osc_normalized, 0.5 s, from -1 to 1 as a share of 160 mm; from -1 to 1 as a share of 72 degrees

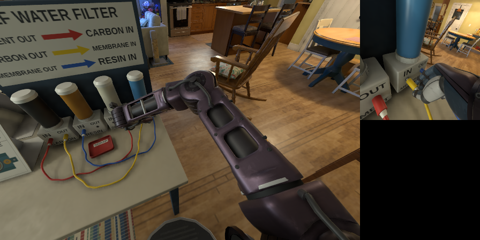R 591 61 48, 38 25 -89, 55 -83 0, 5, tips 13 29 104, 20 52 106, 5 42 105, -8 33 49, -18 33 44. Base. Camera 129 -20 496, 68 -16 -72, -23 -97 0

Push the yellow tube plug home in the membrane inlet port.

[0.049, 0.011, 0.004, -0.001, -0.002, 0.000, 1.00, 0.000, 0.000, 0.000, -0.001, -0.007, -0.006, 0.000, 0.000, 0.000, 0.000, 0.006, -0.005, -0.001, 0.007, -0.004, 0.000, 0.000, 0.000]
